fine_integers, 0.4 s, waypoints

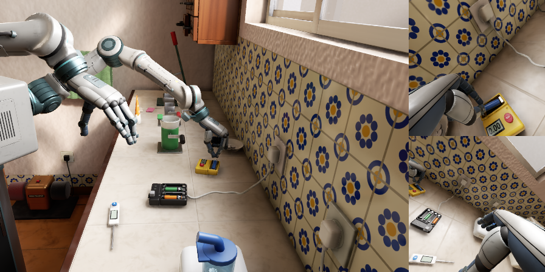R 590 0 271, 0 0 -100, 94 35 0, 93, tips 15 -10 122, 21 103 119, 4 105 123, -13 105 119, -28 101 98. L 648 431 58, 3 -4 -100, -95 -32 -2, 0, tips 17 -41 122, 21 -52 120, 6 -37 87, -9 -32 78, -18 -32 70. Camera 1059 -454 538, -42 82 -39, 88 48 5
59015,-34,27129,17972,25758,20,9310,1483,-972,12204,2127,10338,11906,394,10506,12291,-1256,10536,11947,-2838,10149,9843,64825,43093,5830,25394,-18277,761,0,1681,-4082,12153,2117,-5210,11952,608,-3680,8700,-909,-3169,7817,-1799,-3214,6969

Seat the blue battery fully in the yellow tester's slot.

59025,-40,27121,17973,25757,19,9310,1481,-970,12204,2128,10337,11907,393,10506,12291,-1256,10535,11947,-2838,10148,9843,64730,43268,5030,25394,-18279,755,0,1683,-4396,12045,2086,-4864,11814,609,-3658,8699,-920,-3149,7751,-1751,-3247,7043
